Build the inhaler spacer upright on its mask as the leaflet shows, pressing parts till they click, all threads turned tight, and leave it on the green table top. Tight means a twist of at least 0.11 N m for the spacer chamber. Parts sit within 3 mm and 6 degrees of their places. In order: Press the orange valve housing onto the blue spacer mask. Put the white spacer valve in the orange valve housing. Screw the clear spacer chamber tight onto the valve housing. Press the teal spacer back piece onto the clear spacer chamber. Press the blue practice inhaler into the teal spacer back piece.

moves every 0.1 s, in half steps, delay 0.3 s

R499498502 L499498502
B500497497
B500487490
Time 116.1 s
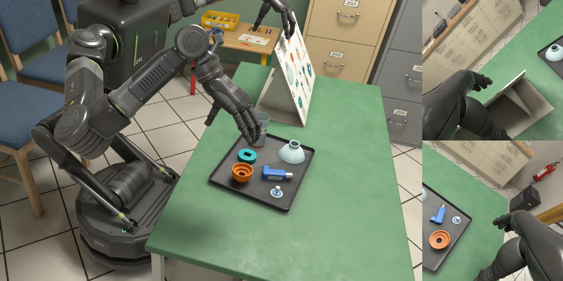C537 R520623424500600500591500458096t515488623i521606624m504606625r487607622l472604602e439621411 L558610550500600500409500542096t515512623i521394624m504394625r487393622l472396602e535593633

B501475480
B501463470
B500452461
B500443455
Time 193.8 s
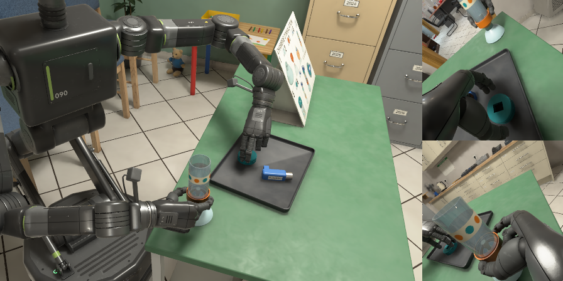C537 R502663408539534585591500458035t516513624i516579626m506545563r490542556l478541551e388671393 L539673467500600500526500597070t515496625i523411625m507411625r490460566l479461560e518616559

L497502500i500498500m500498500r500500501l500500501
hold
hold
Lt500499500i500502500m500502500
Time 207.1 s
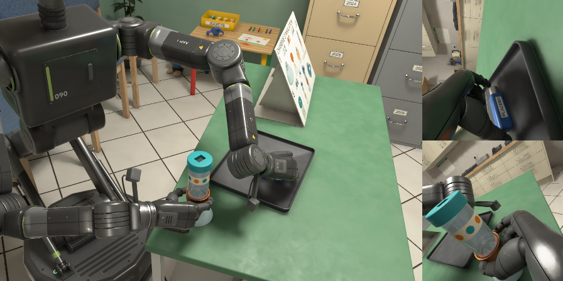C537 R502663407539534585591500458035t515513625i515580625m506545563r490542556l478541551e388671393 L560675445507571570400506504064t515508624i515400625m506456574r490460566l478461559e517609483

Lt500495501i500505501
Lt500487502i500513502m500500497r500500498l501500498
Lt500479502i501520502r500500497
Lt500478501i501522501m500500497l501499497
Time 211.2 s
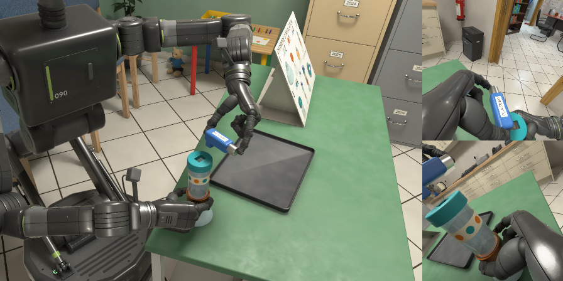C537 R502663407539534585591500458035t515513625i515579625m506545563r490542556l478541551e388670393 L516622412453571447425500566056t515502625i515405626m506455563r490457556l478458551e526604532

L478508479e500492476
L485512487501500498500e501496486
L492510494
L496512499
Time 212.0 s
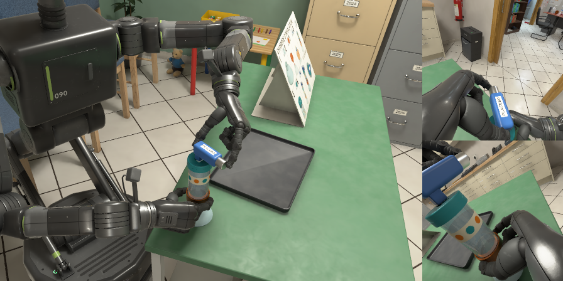C537 R502663407539534585591500458035t515513625i515580625m506545563r490542556l478541551e388670393 L510627405455572448425501566056t515502625i515405626m506455563r490457556l478458551e527604524

hold
hold
L497500500
hold
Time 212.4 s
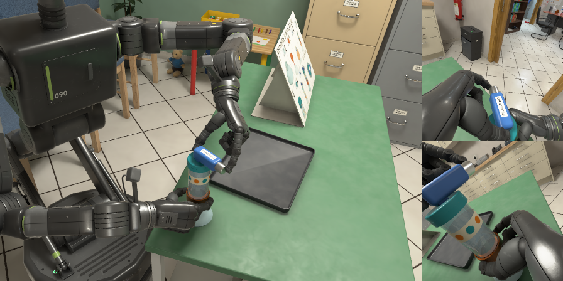C537 R502663407539534585591500458035t515513625i515580625m506545563r490542556l478541551e388670393 L510629405455572448425501566056t515502625i515405626m506455563r490457556l478458551e527605524

Lt500483501i500517501
Lt500494501i500506501
Lt500501500i500499500
Lt500501500i500499500
Lt500502500i500498500
Lt500502500i500498500
Lt500505500i500495500m500500502r500501501l500501501
Lt500506499i500494499m500501506r500501502
Lm500502507r500502506l501502505
Lm500501507r500501504l501501504
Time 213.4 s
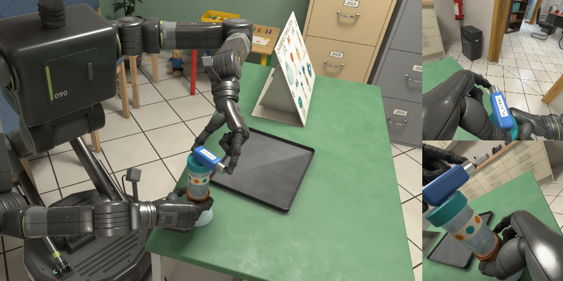C537 R502663407539534585591500458035t515513625i515579625m506545563r490542556l478541551e388670393 L510630405455572448425501566064t516507624i515401625m506455564r490457556l478458551e527605524

Lm500500505r500503505l501501506
L499498502r500502504l500501504
Lm500499502l500501504
Ll500500502
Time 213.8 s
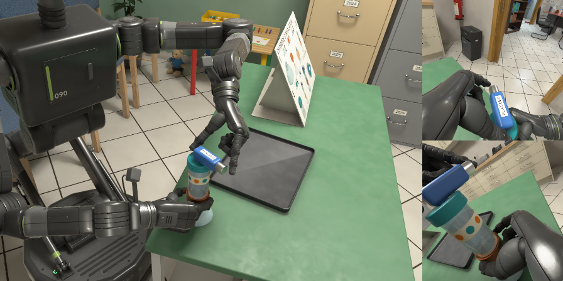C537 R502663407539534585591500458035t515513625i515580625m506545563r490542556l478541551e388670393 L510630405455572448425501566069t515511623i515396624m506457572r490459561l479460556e527605524

L498496499501500498500m500500501r500499501
L497494498510502490500r500499501
L494494495520502480500r500499501
L492494494525502476500
L492494494526502477500r500500501
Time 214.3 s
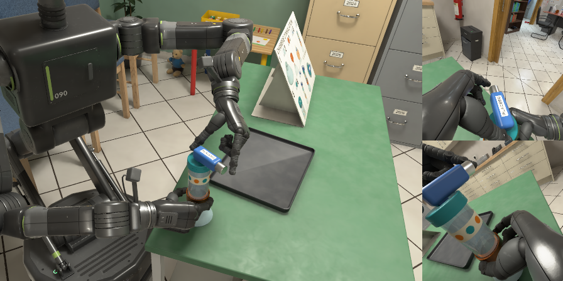C537 R502663407539534585591500458035t515513625i515579625m506545563r490542556l478541551e388670393 L510630405456573449425502566070t516511623i515396624m506456574r490461565l478461560e527604523

L492492494528502475500
L492494494528502475500e488456452
L492494494525502476500
L492494494525502476500
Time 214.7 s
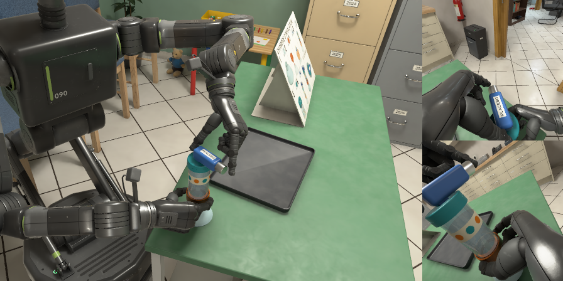C537 R502663407539534585591500458035t515513625i515579625m506545563r490542556l478541551e388670393 L510629405466586461427502568070t516511623i515396624m506456574r490460566l478461560e526599517

L492494494528502475500
L492496494528502475500
L492496494526502474500
L492496494524502478500
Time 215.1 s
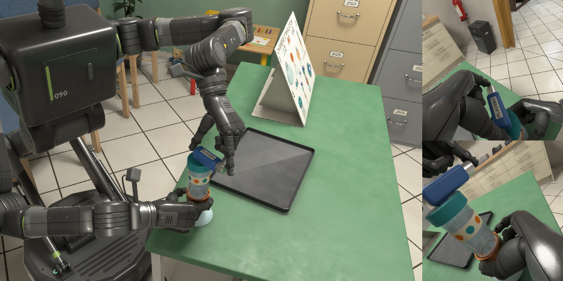C537 R502663407539534585591500458035t515513625i515580625m506545563r490542556l478541551e388670393 L509629404483597481428501569070t516511623i515396624m506456574r490460566l478461560e523590505

L495496496515502486500
hold
hold
hold
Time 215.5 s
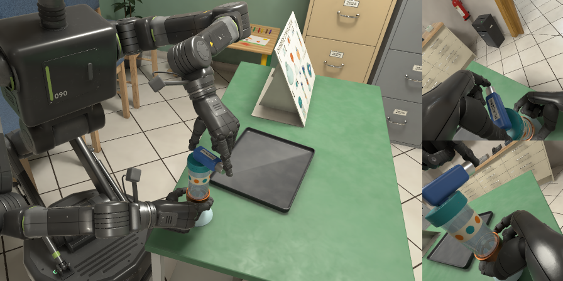C537 R502663407539534585591500458035t515513625i515580625m506545563r490542556l478541551e388670393 L508629403499600499429500571070t516511623i515396624m506456574r490460566l478461560e518584496

Lt500494501i500503501
Lt500492501i500505501
L497496500
Lt499495500i500505500
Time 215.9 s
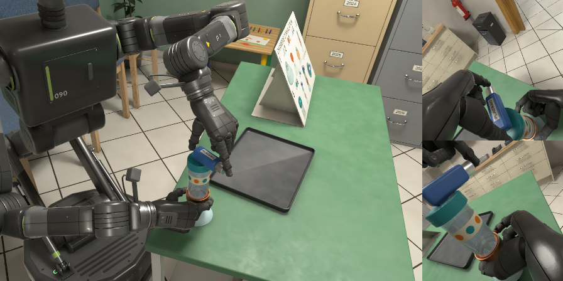C537 R502663407539534585591500458035t515513625i515580625m506545563r490542556l478541551e388670393 L508629403500600500429500571068t516510624i515397625m506456574r490460566l478461560e518584496

Lt499500500i500505500
L499498502i500505500
Lt500483501i500514502m500500499r500499499l500500499
Lt502465500i501529501m500500497r500500497l501500497
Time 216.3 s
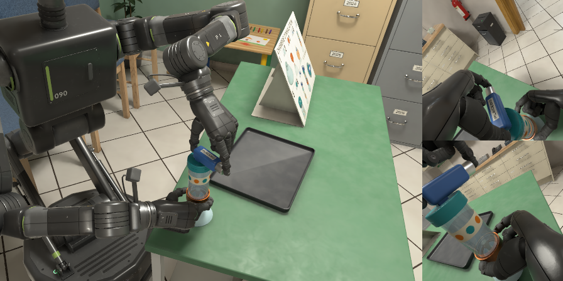C537 R502663407539534585591500458035t515513625i515580625m506545563r490542556l478541551e388670393 L508628403500600500429500571059t515504624i515403625m506456574r490460566l478461560e518584496

Lt503452495i503542497
Lt503455495i503544496m500500497r500500497
L499500502t503455494i503544495m500500497r500500497l501500498
Lm500500497r500500497l500500498
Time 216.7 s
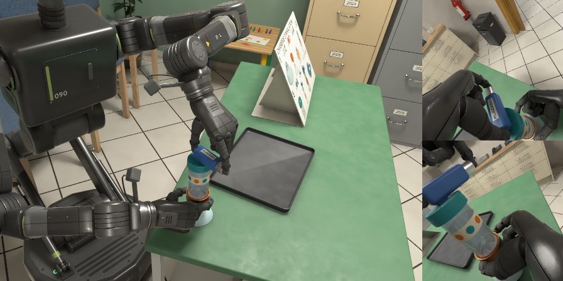C537 R502663407539534585591500458035t515513625i515580625m506545563r490542556l478541551e388670393 L508629403500600500429500571055t515501625i515405626m506456572r490460564l479461557e518584496

Lm500500497r500500497l500500498
L499502502m500500497r500500497l500500498
L499506502500500497500
L499510502498500496500m500500497r500499498l500499498
L499512502e502500501
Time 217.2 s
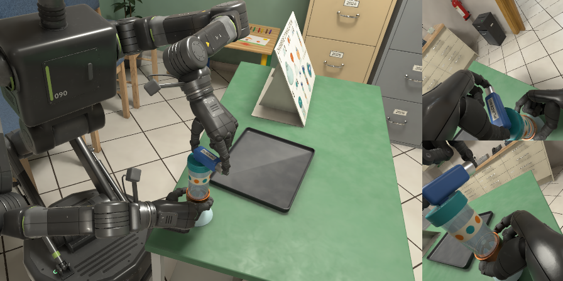C537 R502663407539534585591500458035t515513625i515580625m506545563r490542556l478541551e388670393 L508629403500600500429500571054t515500625i515405626m506456568r490460560l479461555e518584496

L499516502498500499500m500500497r499499498l500499498
L499520502498500496500
L499524502498500496500m500499498r499499499l500499499
L499526502498500496500
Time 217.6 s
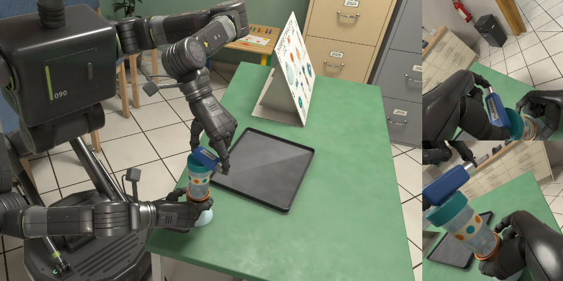C537 R502663407540534585591500458035t515513625i515580625m506545563r490542556l478541551e388670393 L508629403502600498429502571055t515501624i515405626m506456565r491459558l479460552e518584496

hold
L500524503r500498499
hold
hold
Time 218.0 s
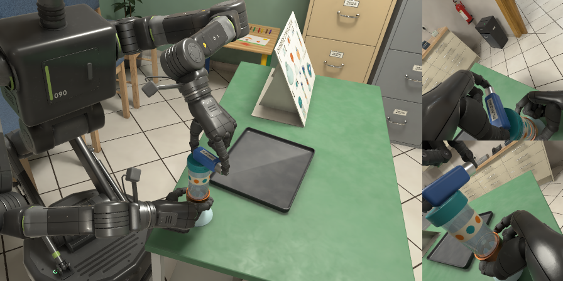C537 R502663407540534585591500458035t515513624i515580625m506545563r490542556l478541551e388670393 L508629403503600496429505571055t515501624i514406626m506455562r490459556l478459551e519584496

L499516502501500498500t502461497i503537497
L499508502503500500500t502465499i503533499
L500502500502500501500t502469500i502529500
L499494502502500501500t501471500i501527500
L499490502502500501500t501472500i501525500
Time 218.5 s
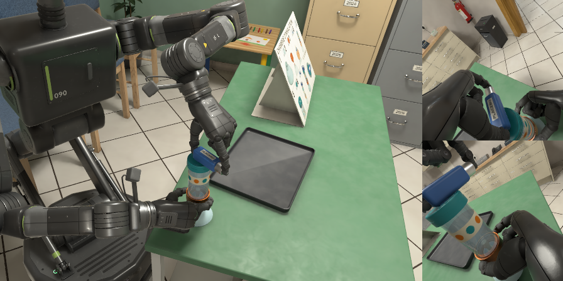C537 R502663407540534585591500458035t515513624i515580625m506545563r490542556l478541551e388671393 L508629403502600498429503571055t515501624i515406626m506455562r490457556l478458551e519584496

L499486502502500501500t501474500i501524501
L499486502t501475500i501523501
Rt498524496i503476495 Lt501476500
Lt501477500i501523501
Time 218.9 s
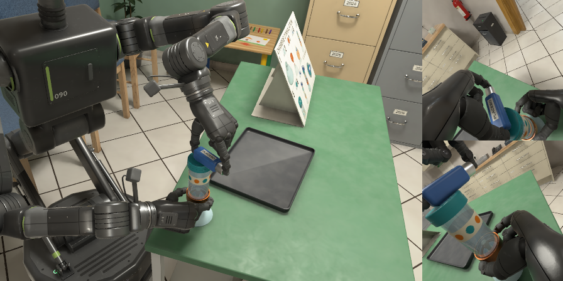C537 R502663407539534585591500458035t515513625i515579625m506545563r490542556l478541551e388671393 L508629403500600500429501571056t515501624i515405626m506455562r490457556l478458551e518584496

L497490500i501522501
hold
Rt498518498i501482497 Lt500483501i501517501
Rt499506500i500494500 L499496502t500494501i500506501
R498502503t500499500i500501500 L499500502t500501500i500499500
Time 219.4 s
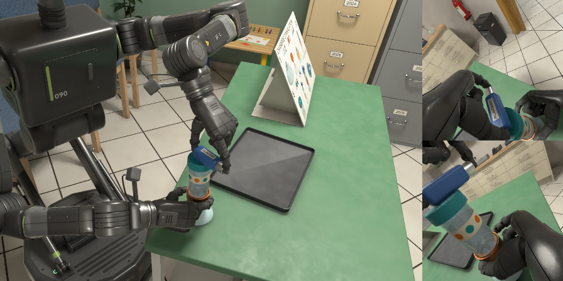C537 R502662407540534585591500458035t516513625i516580625m506545563r490542556l478541551e388670393 L508628403500600499429501571056t515501624i515405626m506455562r490457556l478458551e518584496

Rt500499500 Lt500501500i500498500
Rt500499500i500502500 L499496502t500501500i500498500
R499496502t500498500i500502500 L499486502t500501500i500498500
R498494499t499495500i500505500m500499502r500499501l500499501 L497476500t500505500i500495500m500500502r500501501l500501501
R493488490t499490500i499510500m500499505r500497503l501498503 L497466500t500508499i500493499m500501506r500501502l500501504
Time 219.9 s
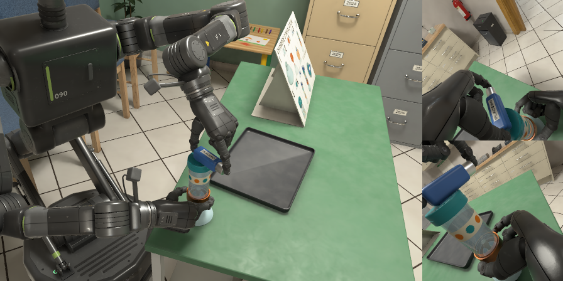C537 R502663408539534585591500458038t516511625i516582626m506545563r490542556l478541551e388671393 L508628403500600499429501571060t515504624i515402625m506455562r490457556l478458551e518584496

R488484476t499486500i499514500m500498507r500498506l500498505 L499458502m500501508r500502506l500501503e490476497
R481480464t499486499i499513499m500499507 L499450502m500501507r500501504l501501505
R477476456i500509499m500500506r500500503 L497442500m500500506r500503504l501501504
R474470447r500500502l501500502 L496440502r500502503l501501504
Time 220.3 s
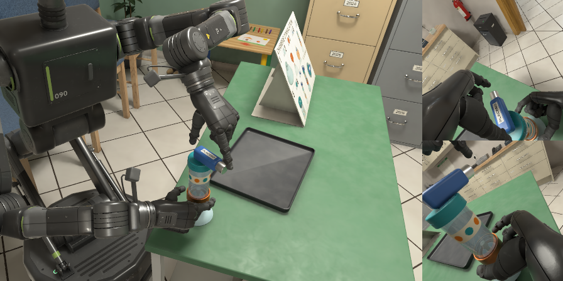C537 R502662406539534585591500458049t515504625i516590626m506544566r490540558l479540553e388670392 L508623403500600499429500570069t515510624i515397624m506456566r490458557l478459553e518582496

R472464443r500500502 L499438502r500501503
R470462442m500500501r500500502l501500502 L499446502m500500501
R473460446r500500502l500500502 L499456502r500500502l500500501
R477466456r500500502 L499476502r500499502
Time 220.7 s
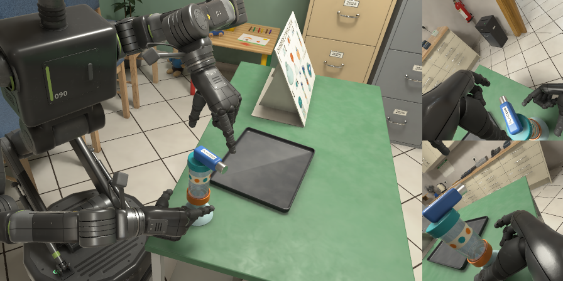C537 R497657396539534585591500458066t515492624i515602625m506543573r490540563l479539557e385667388 L508611403500600500429500571071t515512623i515395624m506457573r490461563l479461558e515577496

R483472466r500500502 L499488502
R491486481l500500501
R496492495
hold
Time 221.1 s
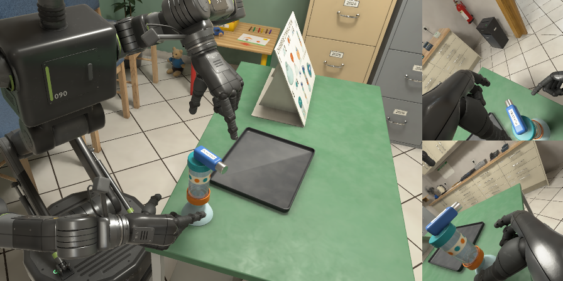C537 R492650386539534585591500458066t515492624i515602625m506543574r490540565l479539559e383662383 L508604403500600500429500571071t515512623i515395624m506457574r490460566l478461559e513574495

hold
hold
hold
R500500503
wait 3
